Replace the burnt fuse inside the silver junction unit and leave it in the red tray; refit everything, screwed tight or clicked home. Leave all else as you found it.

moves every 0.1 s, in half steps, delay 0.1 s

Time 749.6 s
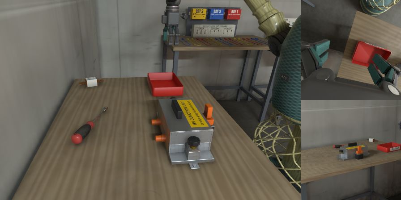C526 R523553528500600501515501401112e607461605

hold
B502500505
B505500519
R497500497 B510500537
R496502494 B514501551
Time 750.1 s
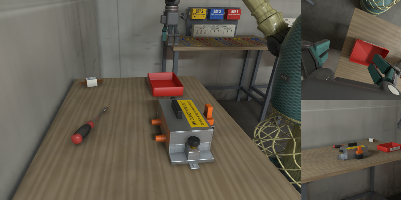C526 R520553521500600500519501402112e604461603

R497502492 B517501560
B518501563
B518501560
B515501552
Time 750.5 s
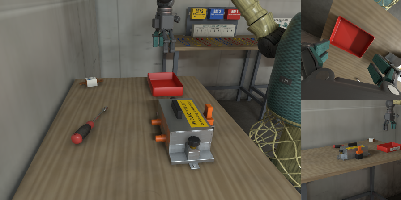C526 R511553485500600501536501407112e580461583

R502498501 B511500537
B506500519
R503496505
R500498506
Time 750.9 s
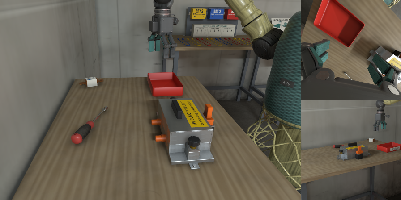C526 R509553467500600501544501410112e566461567

R500500503
hold
hold
hold
R516502479497502506500
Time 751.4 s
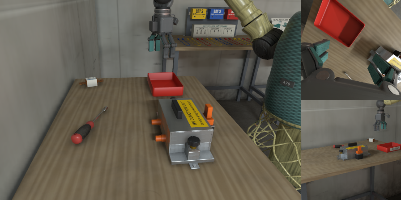C526 R508553468500600501544501410112e566461567

R535504456496506513500
R554504431494508522500e532458456
R566504414492510527500e544446440
R572506408490512529500e555438421
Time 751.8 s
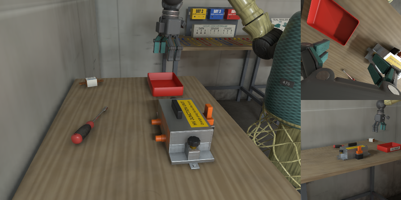C526 R515554459491600498541502409112e570455562

R573508407490512529500e569434403
R577508405490512529500e582434388
R576506407490512529500e575446390
R575506408490512529500e540474407
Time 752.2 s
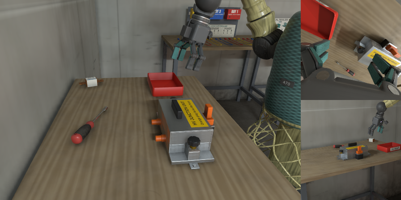C526 R530556440469595494531504405112e584441541

R572508408490512529500e509496422
R572510408492510527500e486512423
R573508407490510529500e498510409
R573506407489512528500e545494384
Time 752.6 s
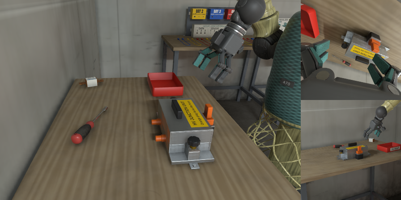C526 R546558420449585492522504403112e589439522

R569506414490512526500e580486375
R553504435493508520500e573490401
R533504457494504513500e548496438
R515502481496502507500
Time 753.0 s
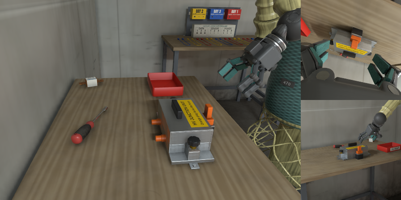C526 R561560402432573492514501401112e601437498

R508500491
hold
R503500497
hold
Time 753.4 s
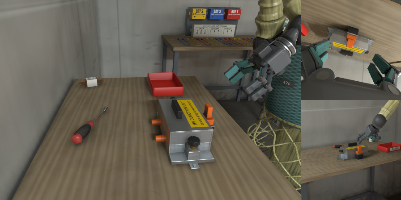C526 R563560399430571491513500401112e605437493

R500500500
hold
R499500501
hold
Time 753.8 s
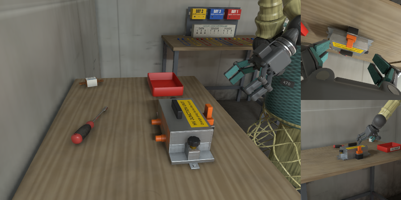C526 R563560399430571491513500401112e605437493

hold
hold
R486522501500500500460
R472546501500500500460
R462560501500500500460e475524464
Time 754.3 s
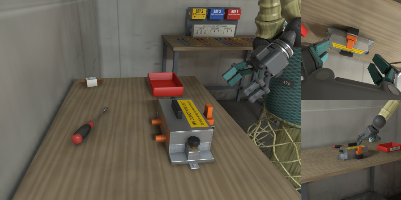C526 R561563399430571491513500401108e604438492

R462560501500500500460e470528465
R465552500499500501474e473526470
R470540500e479520476
R473530497500500500500e481516480
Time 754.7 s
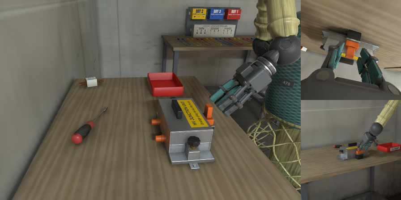C526 R553575399430571491513500401050e599443484

R476524497e482514484
R484514499e490510491
Re497504497
hold
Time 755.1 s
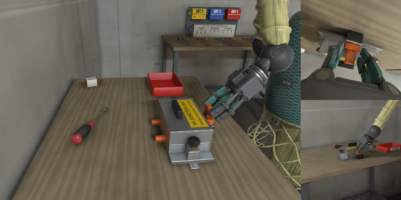C526 R548580399430571491513500401050e595446481

R501500499500500500466
hold
R500500500
hold
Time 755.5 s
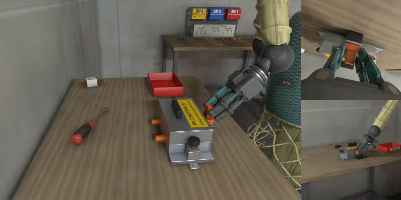C526 R549580398430571491513500401028e595446481

hold
hold
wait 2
R500470503
R502442504499502499500e507478544
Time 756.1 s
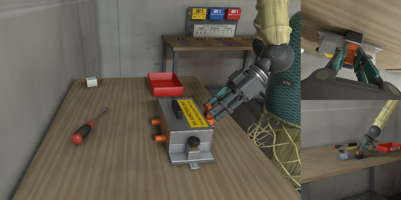C526 R549580398430571491513500401027e595446481

R505424515489512485500e483474584
R506438529481520467500e452486613
R502466540474528455500e423506627
R504488544469532448500e405526630
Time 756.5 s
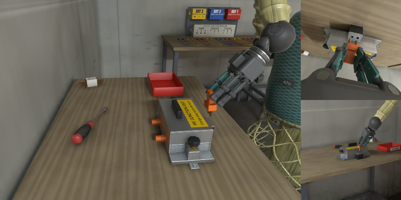C526 R550567402438578491504492400027e591442497

R508500545467534444500e401542631
R508502545467534441500e404552634
R505502548467534441500e408564638
R505502548466534442500e414576640
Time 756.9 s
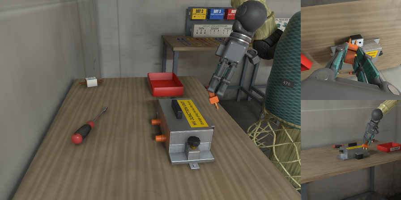C526 R551566411470594482473473408027e572449525

R508504548467534444500e422586640
R507506546467534444500e432596638
R507510546466536442500e441606638
R507516546467536441500e447616633
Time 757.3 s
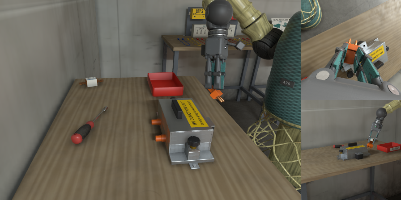C526 R553566421502592462439471426027e556466554

R505528545466534442500e454628628
R507544544467534444500e463638622
R505570539472530450500
R503588532477524460500
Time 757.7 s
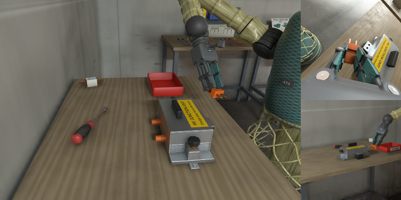C526 R554572430525574438414487451027e546492581

R502584518486514477500
R502566507494506492500
R503536500
Re497508497
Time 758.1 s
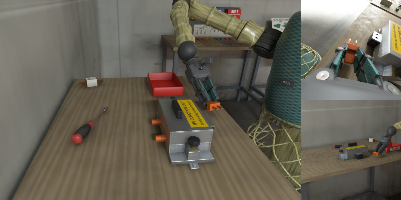C526 R555589435530561426407500462027e542511590

hold
hold
hold
hold
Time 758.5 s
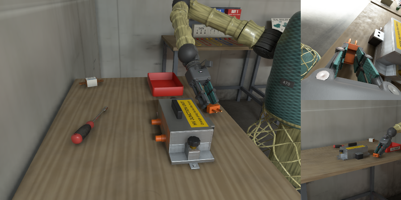C526 R555590435530561426407499462027e541512590

R503498497
R501498496
hold
R500500500
hold
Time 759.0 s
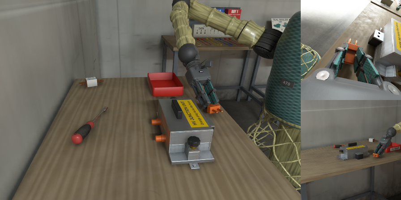C526 R555590434530561427407499462027e541512590

hold
R500502500
R500506500
R500510500
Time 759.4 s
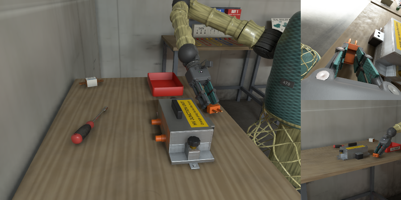C526 R555590435530561427407499462027e541512590

R500510500
R500510500
R501510499
R501512499
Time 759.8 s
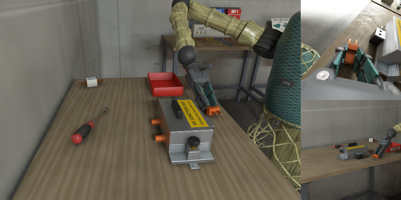C526 R555592435530561427407499462027e541513589

R500512500
R500500500
hold
hold
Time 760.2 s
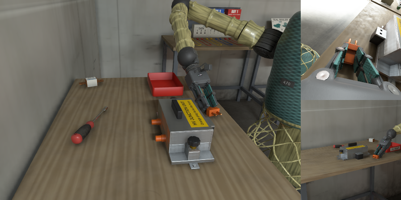C526 R555593435530560426407500462027e540514589

hold
hold
hold
R501500499500500500515
hold
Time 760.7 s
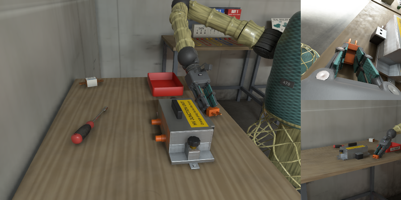C526 R555593435530561426407499462027e540513589

hold
hold
R499496504
R495488514
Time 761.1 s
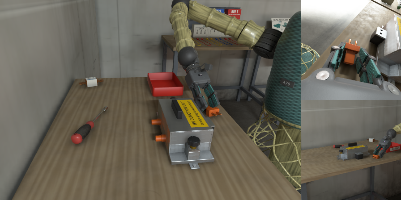C526 R555593435530561426407500462042e540513589

R491480522
R491478525
R493474520500498500500
R493458510500494503500
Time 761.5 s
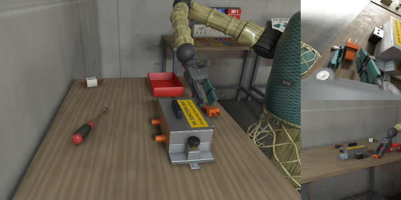C526 R553590439530561426407499462042e543513594

R490442502499482507528e505506512
R483438498495462517500e492522500
R474448499493444526500e478530480
R471466496492436530500e470524465
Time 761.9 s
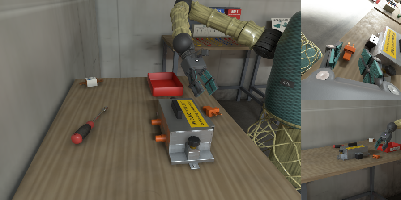C526 R551579440536562430414493449070e544515597

R471482496490434532500e468516452
R473494497490436532500e469510445
R473500497493436532500e469506442
R471502496493436532500e471502439
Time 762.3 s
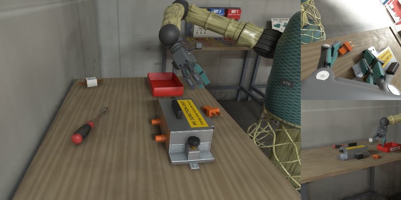C526 R545574440551568447451472417070e538518588

R470502497493434532500e474496439
R472502499493434532500e477494439
R473502497492436533500e481490443
R471504496492436533500e484490446
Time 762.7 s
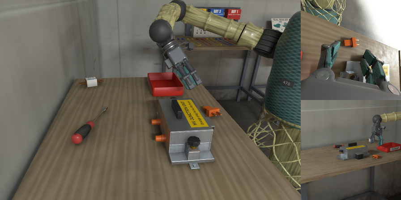C526 R538574440555578469504461408070e532518575

R470502497492436533500e487488448
R470502497493436532500e490488454
R470502497493436532500e492488458
R469502496492436533500e494488465
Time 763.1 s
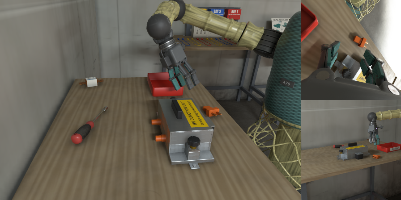C526 R531574439545588488554462425070e530516565

R469500496492436533500e496490472
R469500499492436533500e499490477
R469500496492436533500e501490484
R469500496492436533500e501490493
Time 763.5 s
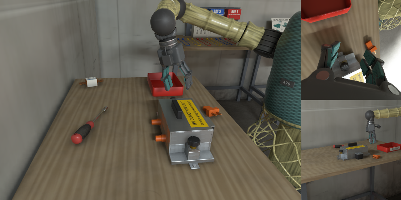C526 R524574439526597500590476463070e529515559

R471500496493440532500e501494501
R479500497494456524500
R486500498495472514500
R492500500498484509500
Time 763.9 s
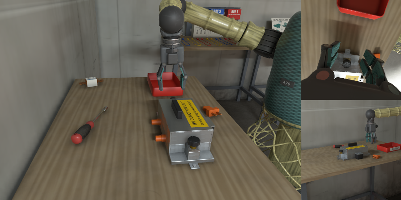C526 R518574438505600501600495505070e529513558

R497502500499492504500
hold
hold
hold
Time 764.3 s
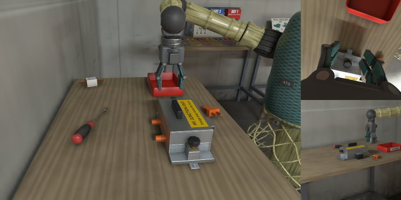C526 R517575438501600500599499513070e529513559

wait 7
R501500501
hold
hold
hold
R501514493501498501465
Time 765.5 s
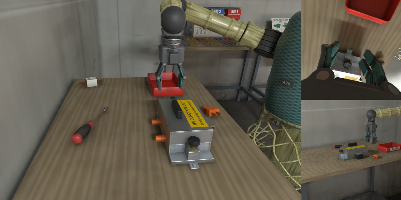C526 R517575438501600500599499513070e529513559

R504528487
R506534484e492516488
R508528485e492516490
R512516484e495508488
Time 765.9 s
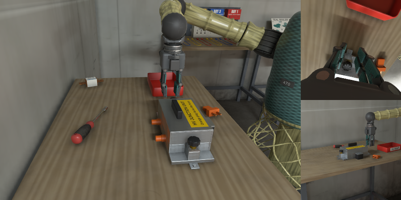C526 R518581436500600501599500514035e528515557

R517506478
R516504458
R508502446
R496502456e494500462
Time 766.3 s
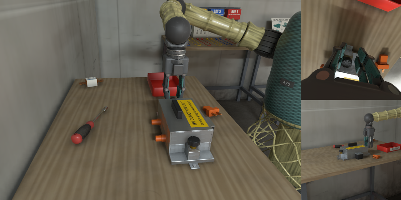C526 R520582430500600501599500513035e527515551

R485502484e495510488
R480500525e500510527
R483502552e504510549
R498498544
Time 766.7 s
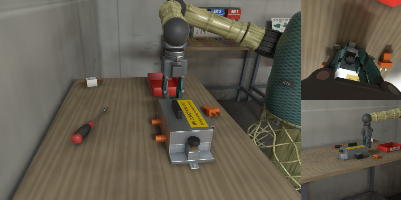C526 R519582429501600501599499514036e526516548

R514496515
R521496473
R514500448
R496502459e494502459
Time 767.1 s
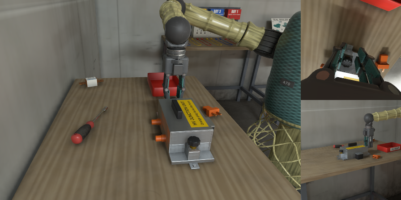C526 R520582429500600500599500513036e527515551

R484502485
R480502525
R486502552
R498498544e505504545
